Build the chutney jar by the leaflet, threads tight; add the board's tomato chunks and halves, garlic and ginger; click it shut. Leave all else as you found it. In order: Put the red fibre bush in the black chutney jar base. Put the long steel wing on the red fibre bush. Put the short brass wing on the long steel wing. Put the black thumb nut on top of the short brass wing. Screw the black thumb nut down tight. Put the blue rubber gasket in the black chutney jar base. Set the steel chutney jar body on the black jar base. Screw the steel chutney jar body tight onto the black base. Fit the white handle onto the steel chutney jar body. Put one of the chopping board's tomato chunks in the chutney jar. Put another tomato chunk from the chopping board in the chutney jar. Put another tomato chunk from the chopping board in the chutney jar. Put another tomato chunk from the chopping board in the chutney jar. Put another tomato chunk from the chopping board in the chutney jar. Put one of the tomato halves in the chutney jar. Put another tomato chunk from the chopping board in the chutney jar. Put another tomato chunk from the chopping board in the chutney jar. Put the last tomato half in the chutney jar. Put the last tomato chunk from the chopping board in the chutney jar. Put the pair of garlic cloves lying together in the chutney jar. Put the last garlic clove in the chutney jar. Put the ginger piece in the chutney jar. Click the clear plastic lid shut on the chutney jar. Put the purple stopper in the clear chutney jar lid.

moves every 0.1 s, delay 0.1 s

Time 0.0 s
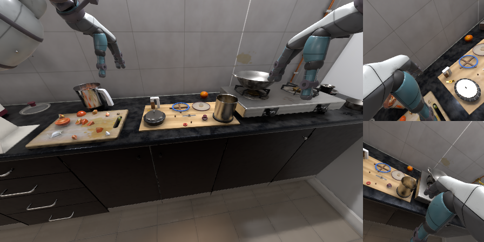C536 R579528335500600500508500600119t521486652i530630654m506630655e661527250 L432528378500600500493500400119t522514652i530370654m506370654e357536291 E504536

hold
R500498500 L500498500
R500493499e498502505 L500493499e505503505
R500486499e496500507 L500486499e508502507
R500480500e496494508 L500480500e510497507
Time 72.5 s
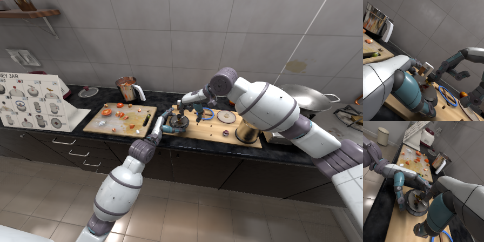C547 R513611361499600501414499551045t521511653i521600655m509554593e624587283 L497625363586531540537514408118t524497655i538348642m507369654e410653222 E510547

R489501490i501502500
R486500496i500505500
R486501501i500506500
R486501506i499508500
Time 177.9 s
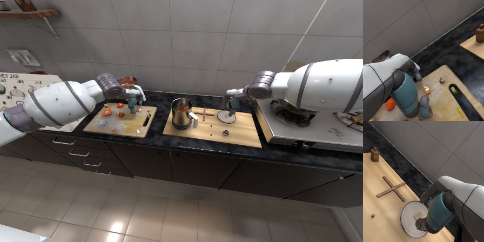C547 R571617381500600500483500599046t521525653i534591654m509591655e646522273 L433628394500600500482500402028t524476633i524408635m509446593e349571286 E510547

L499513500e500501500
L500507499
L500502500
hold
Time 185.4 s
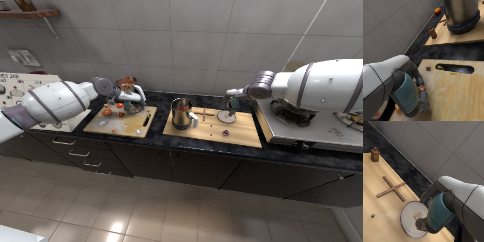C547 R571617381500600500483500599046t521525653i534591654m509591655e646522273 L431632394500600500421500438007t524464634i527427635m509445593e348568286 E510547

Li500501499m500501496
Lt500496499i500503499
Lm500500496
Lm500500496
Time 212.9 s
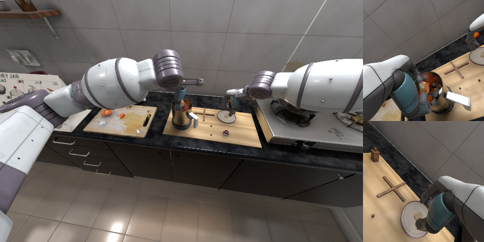C547 R571617381500600500483500599046t521525653i534591654m509591655e645522273 L496594367500600500490500400017t524469634i526417636m508446583e383566321 E510547

L449491515500516500500t500505500i499495500
L438498519500521500500t500503500m500500504e438485453
L433505521500519499500m500500507e442484449
L433508521500514499500m500500507
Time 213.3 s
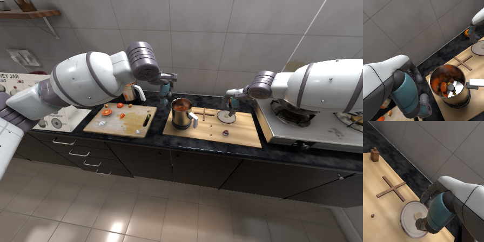C547 R571617381500600500483500599046t521525653i534591654m509591655e646522273 L474592374499600500465500406023t524473634i525412636m508446586e361560305 E510547

L433509521500511499500m500500506
L434511520500511500500
L434510521500511500500
L434511520500511500500
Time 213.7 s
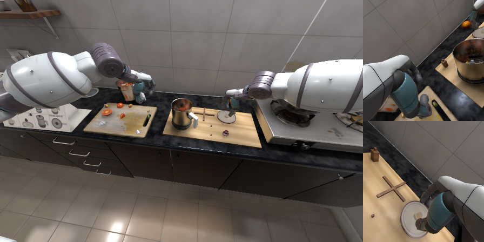C547 R571617381500600500483500599046t521525653i534591654m509591655e646523273 L449596382499600500452500412023t524473634i525412636m508446592e346556288 E510547

L433510521500510500500e482488473
L434511520500510500500e486489478
L435510520500511500500
L435510520500511500500
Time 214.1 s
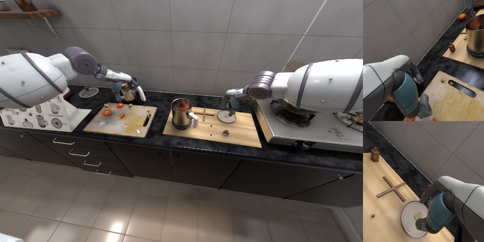C547 R571617381500600500483500599046t521525653i534591654m509591655e646522273 L418600392500600500437500422023t524473634i525412636m508446592e340552278 E510547

L434511521500510500500
L434512520500511501500
L435511520500511501500
L439513519500510501500e507505512
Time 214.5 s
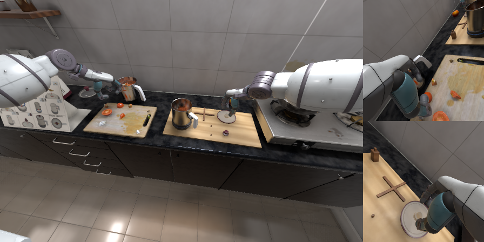C547 R571617381500600500483500599046t521525653i534591654m509591655e646522273 L394604400501600500427500432023t524473634i525412636m508446592e340554279 E510547

L453522515500507501500
L469529510
L485525505
L492516501
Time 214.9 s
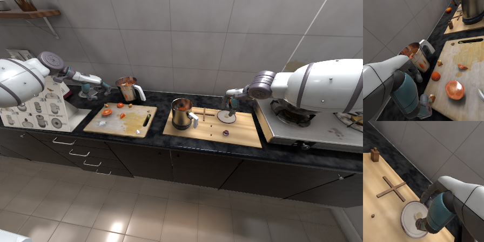C547 R570617382500600500483500599046t521525653i534591654m509591655e645523274 L375612407501600501421501438023t524473634i525412636m508446592e342557283 E510547

L496514500499501501500
hold
hold
hold
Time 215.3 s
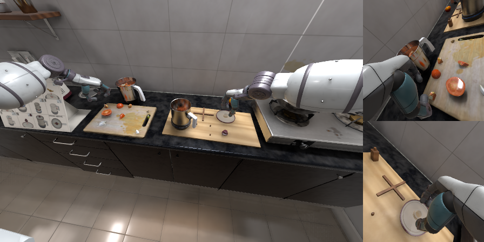C547 R570617382500600500483500599046t521525653i534591654m509591655e645523274 L375613407500600501421501439023t524473634i525412636m508446592e342557284 E510547

L494518501t500498500i500502500
L493526501t500497499i500503499
L493534500t500498500i500501500
L492540499
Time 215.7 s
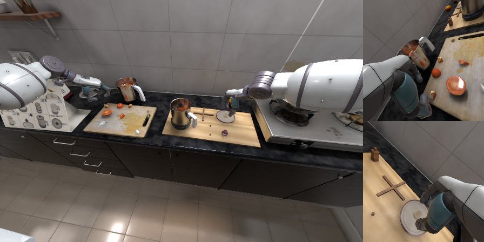C547 R570617382499600501483499599046t521525653i534591654m509591655e644523275 L374614408500600503421502439021t524471633i525414635m508446592e342559285 E510547

L493506505499500499500i500499500 B500500500
R491500505
hold
hold
